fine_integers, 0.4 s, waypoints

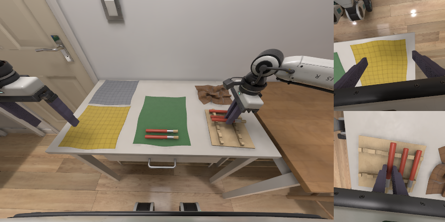R 457 -278 859, 0 0 -100, 100 -8 0, 15. L 380 394 942, 0 0 -100, 0 100 0, 128. Base. Head 0 48. Camera 149 0 1259, 67 0 -74, 0 -100 0
45698,-27848,85863,23048,21326,-5,1493,37964,39404,94248,-4,31416,-1,12800,0,0,0,24,8392

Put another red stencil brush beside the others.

45683,-12256,86291,22746,21725,4,951,37972,39417,94236,-2,31416,-3,12800,0,0,-2,29,8390
